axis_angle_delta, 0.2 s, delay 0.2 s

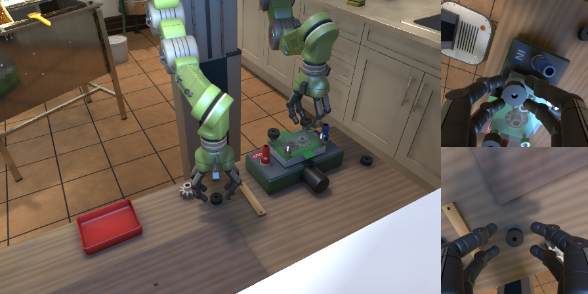R 515 -265 918, 0 -1 -100, -38 -93 1, 44, tips 18 -30 146, 18 30 146, -18 30 146, -18 -30 146. L 452 60 994, 0 0 -100, 94 35 0, 25, tips 19 20 146, 18 -21 146, -18 -21 147, -18 21 146. Base. Camera 1087 -517 1548, -71 34 -61, 45 89 -3

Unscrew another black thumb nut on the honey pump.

right position: 0.0 0.0 0.0; gripper: 4.4; thumb: 0.0 0.0 0.0; index: 0.0 0.0 0.0; middle: 0.0 0.0 0.0; ring: 0.0 0.0 0.0
left position: 0.0 0.0 0.0; rotation: 0.00 0.00 -1.00 48.0; gripper: 1.7; thumb: -0.1 -0.4 0.0; index: 0.0 0.4 0.0; middle: 0.0 0.5 0.0; ring: 0.0 -0.4 0.0
base: 0.0 0.0 0.0
